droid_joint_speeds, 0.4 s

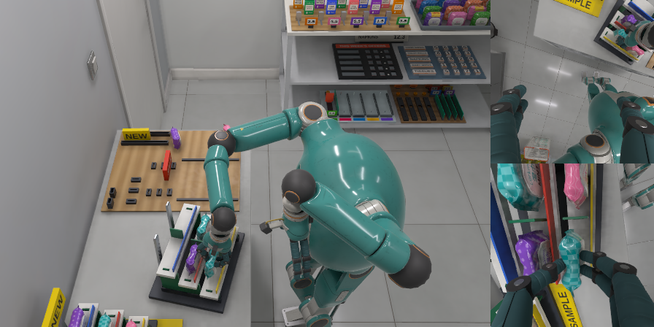R joints 99 18 -75 82 81 -93 -68, 449 76 167, 18 -10 -98, -86 46 -21, 18, tips 0 -17 145, 12 18 147, -12 18 147. L joints 169 90 -119 101 -45 115 -48, 279 323 522, 0 0 -100, 0 -100 0, 126, tips 0 75 145, 12 -74 147, -12 -74 147. Torso joints 485. Base. Camera 544 954 1543, -16 -67 -73, -97 25 -1

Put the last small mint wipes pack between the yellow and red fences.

[-0.02, -0.01, -0.01, 0.00, -0.02, 0.02, 0.00, 0.88, 0.000, 0.000, 0.000, 0.000, 0.000, 0.000, 0.000, 0.000, 0.000, 0.00, 0.00, 0.00, 0.00, 0.00, 0.00, 0.00, 0.00, 0.000, 0.000, 0.000, 0.000, 0.000, 0.000, 0.000, 0.000, 0.000, 0.000, 0.000, 0.000, 0.000]
